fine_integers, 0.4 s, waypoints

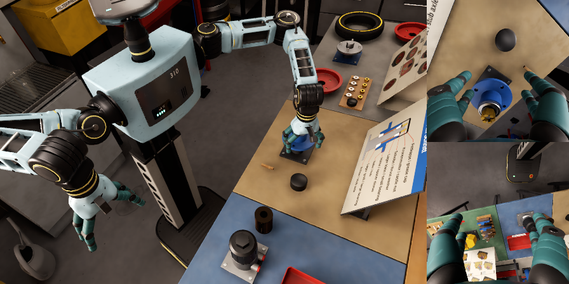R 319 -353 394, 0 0 -100, 0 100 0, 112, tips 19 -66 131, 19 66 131, -19 66 131, -19 -66 131. L 445 257 146, -1 1 -100, -67 -74 0, 86, tips 18 51 132, 19 -51 131, -19 -51 131, -19 51 131. Base. Camera 735 -374 951, -51 42 -75, 74 66 -13
31885,-35255,39400,0,-31393,-5,11170,1858,-6585,13116,1857,6570,13121,-1857,6570,13121,-1857,-6570,13121,44467,25685,14620,-29263,11333,200,8573,1837,5087,13166,1857,-5106,13113,-1857,-5118,13131,-1857,5087,13146,0,0,0

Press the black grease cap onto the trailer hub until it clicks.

31818,-35313,39412,2,-31388,-16,11170,1858,-6583,13117,1857,6567,13123,-1857,6567,13123,-1857,-6567,13123,48522,19105,6122,-29263,11349,5,8662,1833,5085,13169,1857,-5142,13107,-1857,-5183,13133,-1857,5193,13094,-11,13,0
